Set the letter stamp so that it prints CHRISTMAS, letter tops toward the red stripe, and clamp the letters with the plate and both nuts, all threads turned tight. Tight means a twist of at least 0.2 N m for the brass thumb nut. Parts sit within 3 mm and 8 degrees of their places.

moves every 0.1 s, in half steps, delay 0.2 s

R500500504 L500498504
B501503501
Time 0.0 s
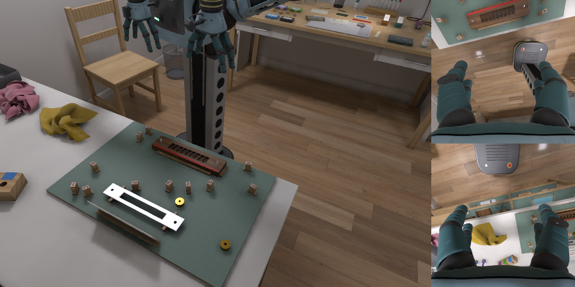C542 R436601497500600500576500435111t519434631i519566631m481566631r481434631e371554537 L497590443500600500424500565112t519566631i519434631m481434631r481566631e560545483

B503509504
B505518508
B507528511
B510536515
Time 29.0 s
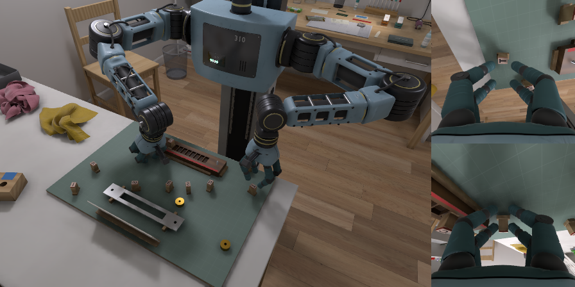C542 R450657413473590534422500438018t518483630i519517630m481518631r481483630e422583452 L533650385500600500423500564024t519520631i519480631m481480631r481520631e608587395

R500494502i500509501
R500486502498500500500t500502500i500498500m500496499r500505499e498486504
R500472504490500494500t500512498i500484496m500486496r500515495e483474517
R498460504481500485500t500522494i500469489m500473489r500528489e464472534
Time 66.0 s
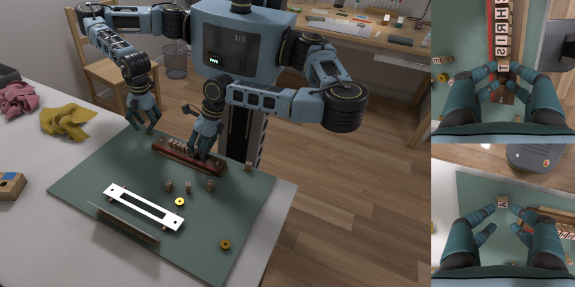C542 R444649439500600500597500475023t519480631i519520631m481520631r481480631e396584498 L491651411477597493544516588016t519516631i519484631m481486631r481513630e571587383

L492504498511500477500i500503499
L494504498509500484500t500499500i500502500r500501500
Li500501500
L500500500502500496500t500501500i500499500m500499500
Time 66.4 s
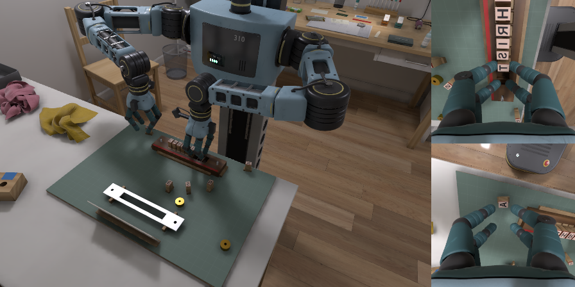C542 R443649439500600500597500475023t519480631i519520631m481520631r481480631e396584498 L489652411496600498546503589015t519516631i519485631m481488630r481512630e562586384

L502496500t500503500i500497500m500496500r500503500
L502492502t500505500i500495500m500494500r500505500
L502482502m500494500r500506500
L504472502500498500500t500501500m500495500
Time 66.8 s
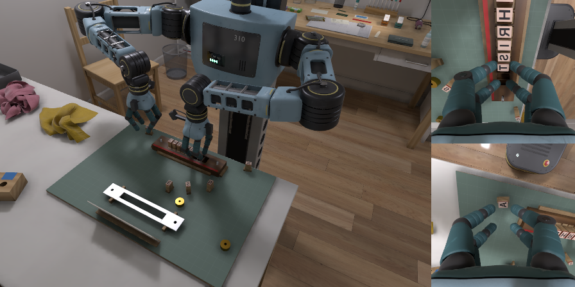C542 R443649439500600500597500475023t519480631i519520631m481520631r481480631e396584498 L489652411500600501546499589018t519517631i519483632m481487631r481513630e560587384

L516462499498482498500i500499500
L532458498498460494500r500502501
L558466495497426490500
L580480494497396486500
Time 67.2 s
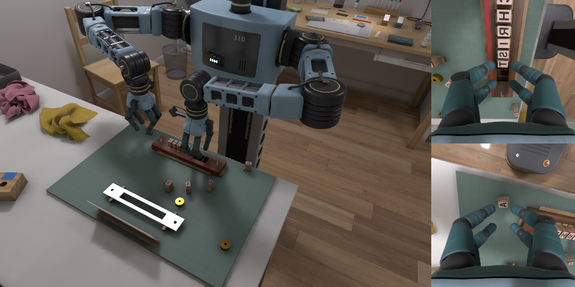C542 R443649439500600500597500475023t519480631i519520631m481520631r481480631e396584498 L489648411500600501544499590025t519520631i519479632m481481631r481519630e560585384

L597492491499374482500
L605498491503362480500e582492502
L611500490507356478500
L611500490509356480500
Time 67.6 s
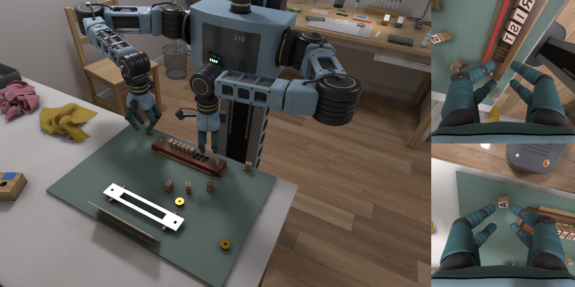C542 R443649439500600500597500475023t519480631i519520631m481520631r481480631e396584498 L500644410506600501496499600024t519520631i519479632m481480631r481520631e568583383

L609504489513358483500t500501500
L603512491515366485500
L584520492515390489500
L562524495510420493500
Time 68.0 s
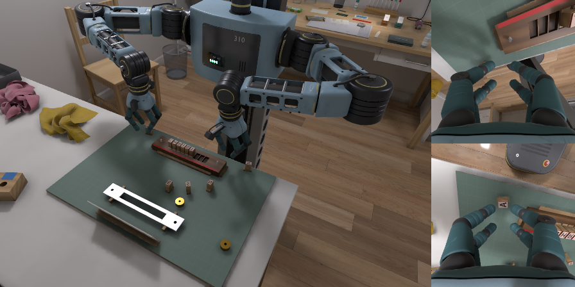C542 R443649439500600500597500475023t519480631i519520631m481520631r481480631e396584498 L518644408511599513425499566024t519520631i519479632m481480631r481520631e586583385

L536520498506454496500
L518512501
L506504502502492498500
hold
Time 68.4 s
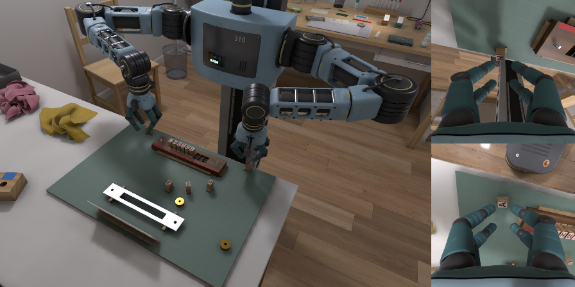C542 R444649439500600500597500475023t519480631i519520631m481520631r481480631e396584498 L529647407505597524402500521025t519521631i519479632m481480631r481520631e602586391

hold
hold
L500512500
L500526500
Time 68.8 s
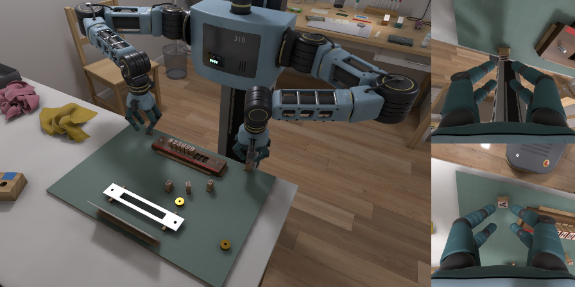C542 R443649439500600500597500475023t519480631i519520631m481520631r481480631e396584498 L530648407505597526401500517025t519521631i519479632m481480631r481520631e603586392

L500534500
L500532500t500495500i500506500m500504501r500495500
L500524500
Li500505499
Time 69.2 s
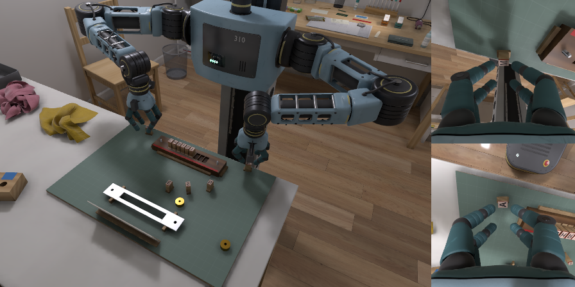C542 R443649439500600500597500475023t519480631i519520631m481520631r481480631e396584498 L530652407505596526402501517025t519521631i519479632m481480631r481520631e603587392

L502508502t500495498i500510497m500508497r500491497
Lt500492497i500514495m500513495r500487495
L502500502t500494498i500511496m500509496r500490496
L500496502i500509497m500504499r500495499e498492498
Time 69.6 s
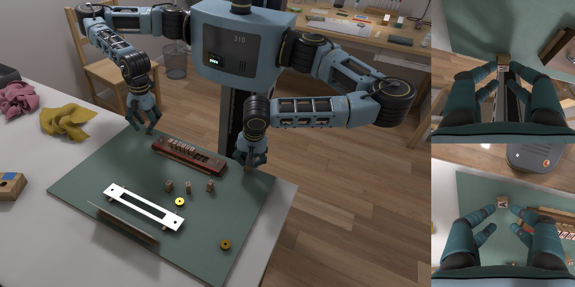C542 R444649439500600500597500475023t519480631i519520631m481520631r481480631e396584498 L530654407505597526402501517015t519516631i519485631m481485631r481515631e602588392

L500486502t500496499i500507498m500499501r500501501
L500472502t500497499i500505498m500497501r500502501
L498450502498504500500i500504498m500496501r500503501
L494432502498510500500t500498500i500503499m500496501r500504501
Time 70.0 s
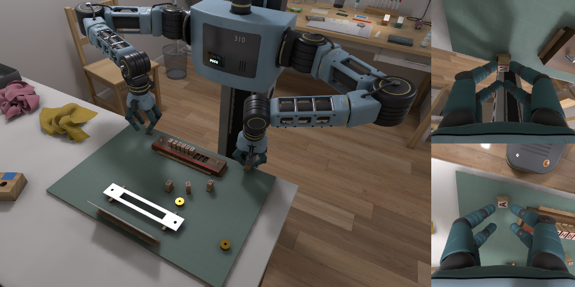C542 R444649439500600500597500475023t519480631i519520631m481520631r481480631e396584498 L530654407505597526402500517014t519516631i519486631m481492629r481507629e602588391

L480432503494534500500t500499500i500502499m500496501r500504501
L462442506492562498500t500498500i500503499m500498501
L442464507488594497500e394472461
L425480508484616497500t500497499i500504499r500500501e372474462
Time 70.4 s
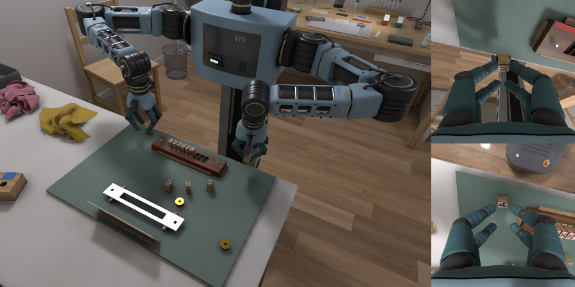C542 R444649439500600500597500475023t519480631i519520631m481520631r481480631e396584498 L529645407506597524403501523015t519516631i519485631m481488630r481510630e601584391

L418492508480630501500e369478471
L415498510480638505500t500498499i500503499e377482484
L415498510482640509500m500499500r500501500
L417500510483640511500t500499500i500502499
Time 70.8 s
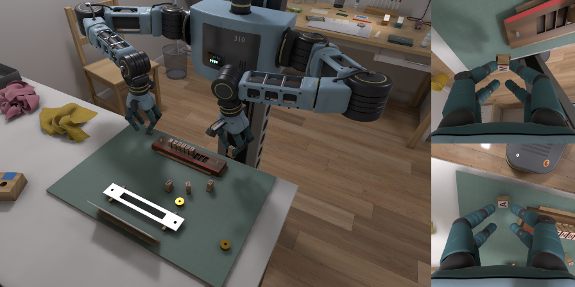C542 R443649439500600500597500475023t519480631i519520631m481520631r481480631e396584498 L516640408518598505439507579015t519516631i519485631m481487630r481511631e582580385

L421500508485632515500r500502500
L430502506489620515500r500501500
L446514507493592514500t500498499i500503499r500499500
L462528506496564510500m500501500r500499500
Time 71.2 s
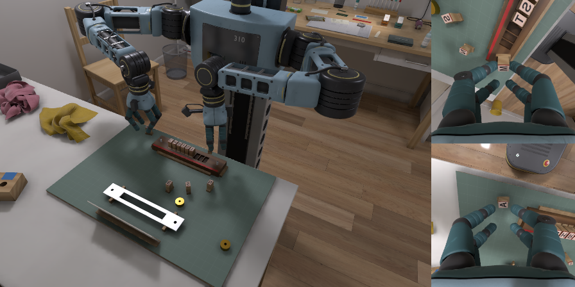C542 R443649439500600500597500475023t519480631i519520631m481520631r481480631e396584498 L503640408508599485510514599016t519516631i519484631m481486630r481512631e567578384

L476538507
L486536505500516504500t500498499i500504499r500499499
L494526504t500497499i500505499m500502499r500498499
Li500506499m500502499
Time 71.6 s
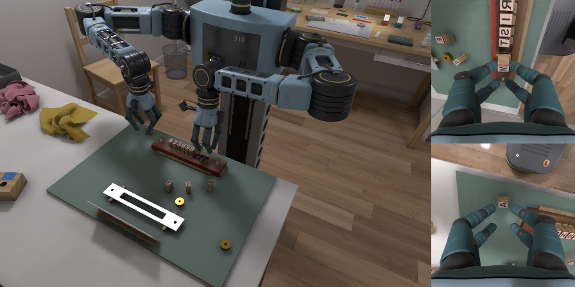C542 R443649439500600500597500475023t519480631i519520631m481520631r481480631e396584498 L496645409498598482543517589015t519516631i519484631m481487630r481512630e564580384

Lt500496499i500507498m500503499r500497499
hold
Li500506498
Lt500497499i500505498m500500501r500501500
L500500502t500498500i500503499m500498501r500502501
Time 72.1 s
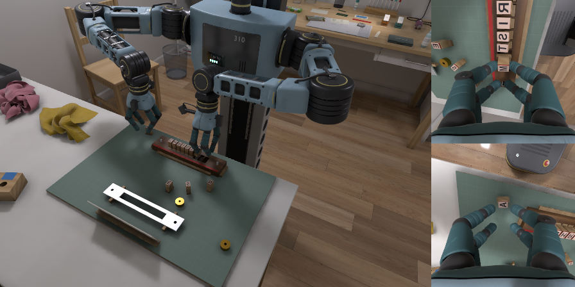C542 R443649439500600500597500475023t519480631i519520631m481520631r481480631e396584498 L495647409497598482544517588014t519516631i519485631m481489629r481509629e563582384

L496504504498500504500m500497501r500503501
L494508504i500502499r500503501
L496510504t500499500m500497501
L500510502
L504506500r500502500
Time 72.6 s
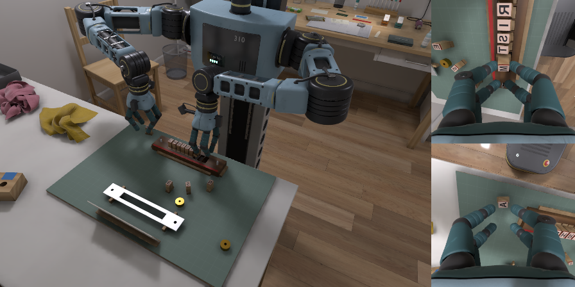C542 R443649439500600500597500475023t519480631i519520631m481520631r481480631e396584498 L494648410496598481544518588015t519516631i519485631m481487630r481511630e563582384

L504504502498498498500
L504502504494498494500i500502500
R502506502 L500502506495498484500r500501501
R502518502 L494500504499498474500m500499500
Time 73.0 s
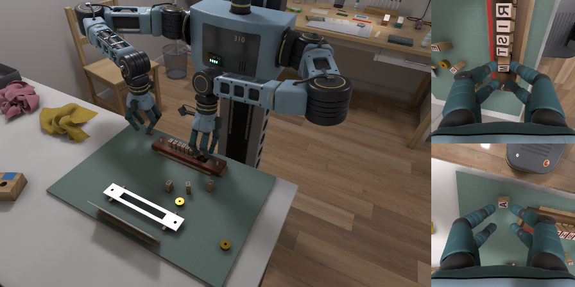C542 R443649439500600500597500475023t519480631i519520631m481520631r481480631e396584498 L494649410496598481544519588015t519516631i519485631m481486631r481513630e562583384

R502528502 L490500501506500468500
R502532502 L486502497512500469500i500502499
R502528502t500505500i500495501m500496501r500505500 L488504495513500473500
R502518500i500495501 L492504498509500480500
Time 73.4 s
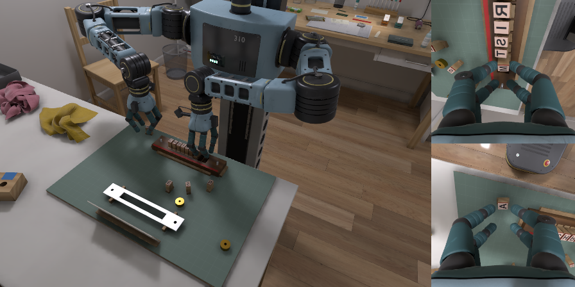C542 R443652439500600500597500475023t519480631i519520631m481520631r481480631e396585498 L494650410508598480545514588016t519516631i519484632m481485631r481514631e555583385

R502510500i500496500m500496500 L498504500505500488500t500499500i500501500
Rt500503499i500496499m500496499r500505499 L500502500502500494500t500499500i500500501
Rt500501500i500498499m500498500r500501500 L502500500t500502500i500498500m500498500r500502500
L502496500t500505500i500496500m500495500r500505500
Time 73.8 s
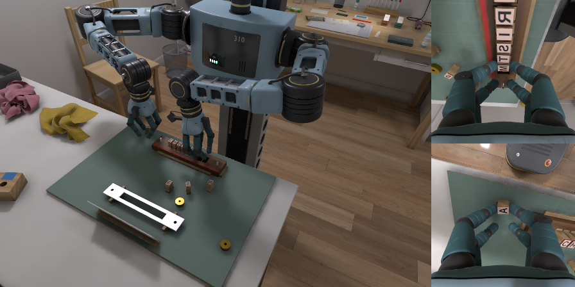C542 R443655439500600500597500475016t519484631i519517632m481517631r481484631e396586497 L492650410521597486546503589016t519516632i519484631m481485631r481514631e549584386

R502492502t499501500 L502490500t500506500i500495500m500495500r500506500
R502482502 L502482500t500504500i500496500r500505500
R504462500i500498499 L504472494500498500500t500501500
R508440498500498500500t500501499e500474500 L507462482502492502500i500499499r500502500
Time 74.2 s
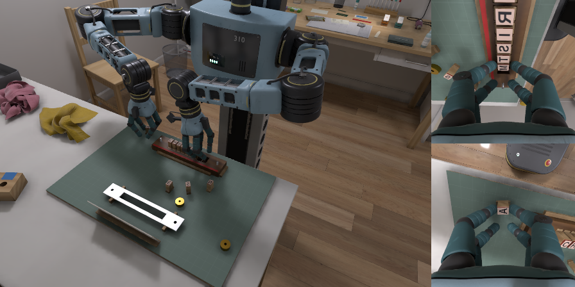C542 R443655439500600500597500475016t519484632i519516631m481515631r481486631e396587497 L492650409522597487546502589023t519520632i519481632m481481631r481517631e549584386

R525428489502486500500e505468474 L512464457504478508500t500499499i500501499
R547428472506468502500e515460433 L518474423505462514500
R580444452510446506500t500502499i500497499 L525486391507448518500
R611464433511426511500 L533494365507436522500r500499500e595504487
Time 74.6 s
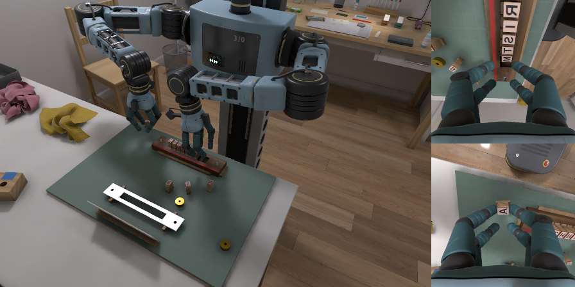C542 R444648439500600500597500477015t518484631i519516631m481515631r481485631e396583497 L492645407521597488542502591026t519521631i519479631m481480631r481521631e552582386

R634482425513412513500 L535498358505432524500e590504493
R646492419511404515500 L535498360503432526500
R650496419509402516500e635488333 L530498379501442522500
R652498419507400518500e645488355 L525498409499454518500
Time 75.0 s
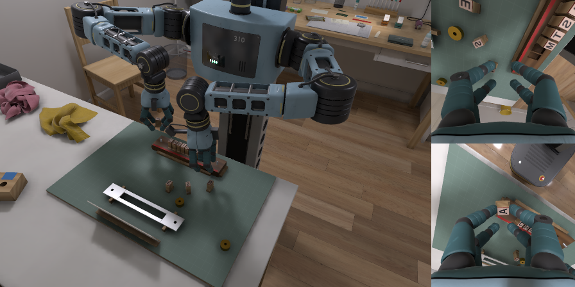C542 R456641431495600504600504506015t518484631i519516631m481515631r481485631e404578475 L496643391513599497516501599025t519521631i519480631m481480631r481521631e566582384

R648502423505402518500t501502500e654490380 L515498443497470512500
R640504427501406516500i500496499
R617514440499420514500 L502498490
R582530458498440510500t500502500
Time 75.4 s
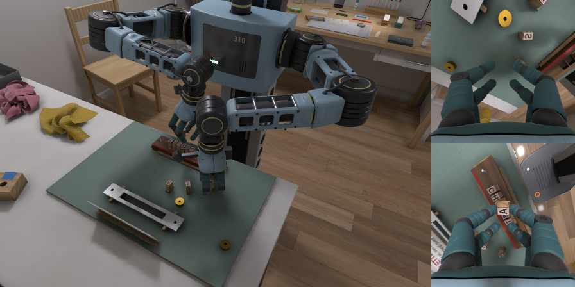C542 R483640416481598504577512563015t518485631i519516631m481515631r481485631e427576450 L500643371501600501482500598025t519521631i519480631m481480631r481520631e575583384

R547542476496462506500
R519544489
R502536498
hold
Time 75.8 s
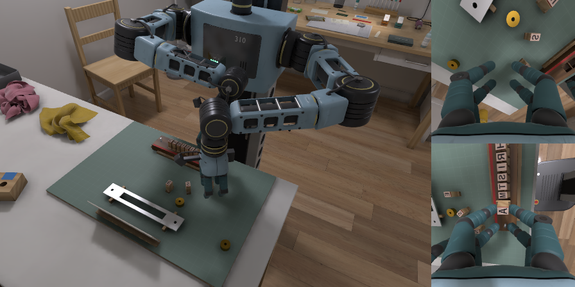C542 R499644408474596496547516587015t519484631i519516631m481515631r481485631e444577441 L501643369500600500480500598025t519521631i519480631m481480631r481520631e576583384

hold
hold
hold
Rt499503499
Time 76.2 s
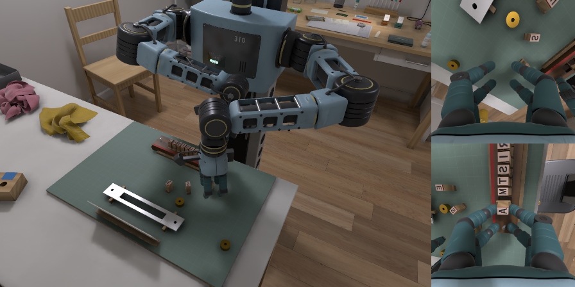C542 R499648407474596494544517588015t519484632i519516631m481515631r481485631e445580440 L501643369500600500480500598025t519521631i519480631m481480631r481520631e576583384

hold
Ri500496500
R498498504 L498498504
R496498504t500503499
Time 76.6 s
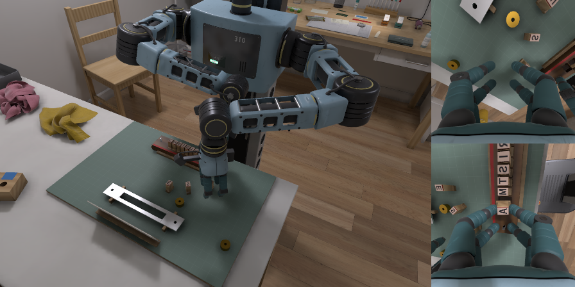C542 R499648407474596494544517588015t518485631i519516631m481515631r481485631e445580440 L501643369500600500480500598025t519521631i519480631m481480631r481520631e576583384

Ri500495499
L498498504
Ri500495498
hold
